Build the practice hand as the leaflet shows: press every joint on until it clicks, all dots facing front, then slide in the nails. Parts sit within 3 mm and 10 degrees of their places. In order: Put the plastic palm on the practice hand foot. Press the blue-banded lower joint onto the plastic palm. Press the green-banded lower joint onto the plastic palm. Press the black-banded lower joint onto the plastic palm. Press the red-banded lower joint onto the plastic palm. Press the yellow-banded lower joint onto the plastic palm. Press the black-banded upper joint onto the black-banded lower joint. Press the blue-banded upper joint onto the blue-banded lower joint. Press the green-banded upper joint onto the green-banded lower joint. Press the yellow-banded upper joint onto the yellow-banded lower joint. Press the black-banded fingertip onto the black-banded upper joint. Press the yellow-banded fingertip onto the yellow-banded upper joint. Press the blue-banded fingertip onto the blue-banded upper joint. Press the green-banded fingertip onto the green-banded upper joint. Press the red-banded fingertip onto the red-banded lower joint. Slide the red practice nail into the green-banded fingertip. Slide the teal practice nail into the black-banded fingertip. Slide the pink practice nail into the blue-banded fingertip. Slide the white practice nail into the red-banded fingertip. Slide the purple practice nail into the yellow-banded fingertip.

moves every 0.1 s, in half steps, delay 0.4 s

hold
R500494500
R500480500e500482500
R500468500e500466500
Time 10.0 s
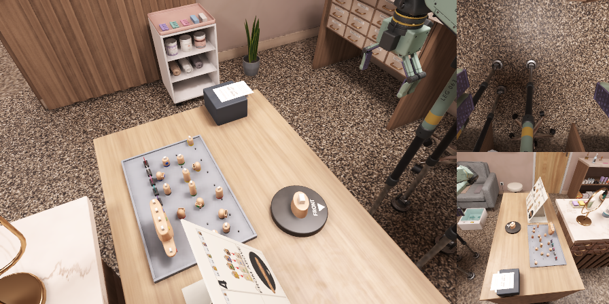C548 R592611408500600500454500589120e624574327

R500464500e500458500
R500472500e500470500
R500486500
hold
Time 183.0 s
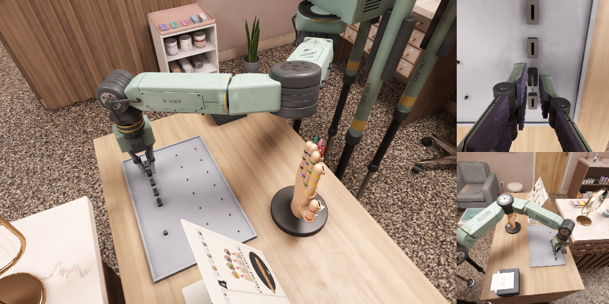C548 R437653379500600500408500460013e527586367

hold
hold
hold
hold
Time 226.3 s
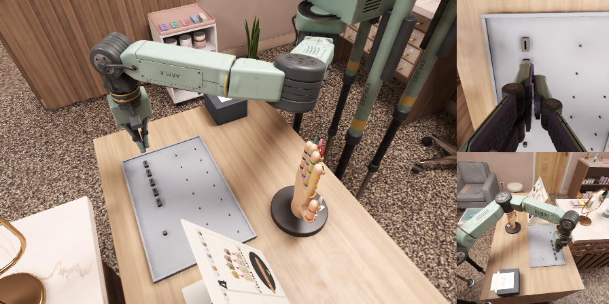C548 R442631382499600499593501537001e530581368

R600462452500512498500
R598466454500512498500
R598466452500514498500
R598466452500514498500e586508502
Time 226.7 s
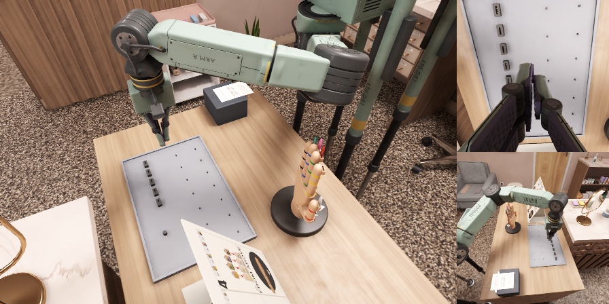C548 R460619373499600499595501531001e549576365

R600466450500514498500
R600466452500512498500
R600466452500512498500e586478527
R602464453500514498500e585476533
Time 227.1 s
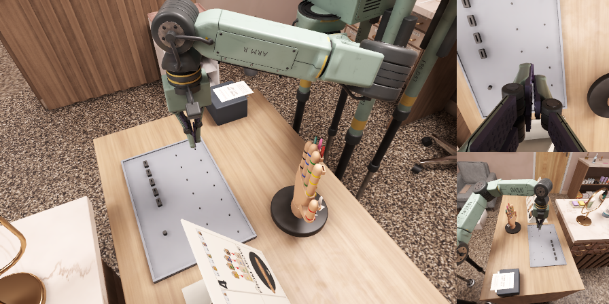C548 R480612364499600499598501522001e568576365

R598466452500512498500e571488529
R596466451500512500500e568488533
R596466451500512500500e564474540
R598464454500512498500e557482536
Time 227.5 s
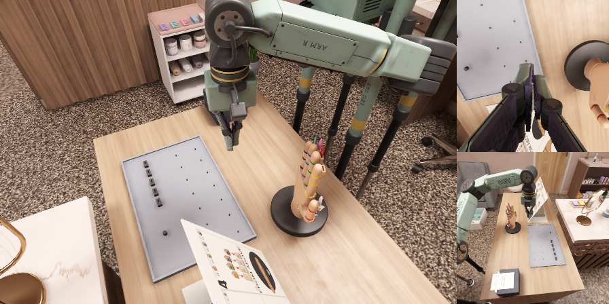C548 R501604354500600499599500513001e585573370

R598466454500510498500
R591470454500508498500
R575482462500506498500
R551496475498504500500e526498519
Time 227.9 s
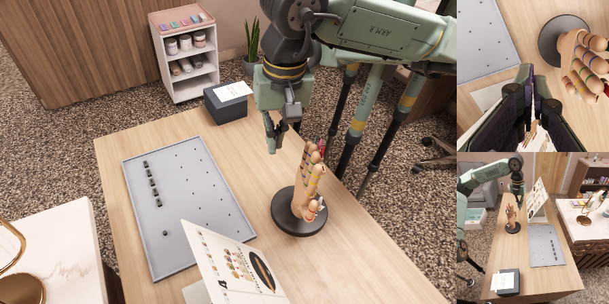C548 R521597344499600500600501504001e599571377

R526502488498502500500e515494514
R509502496e506494508
hold
hold
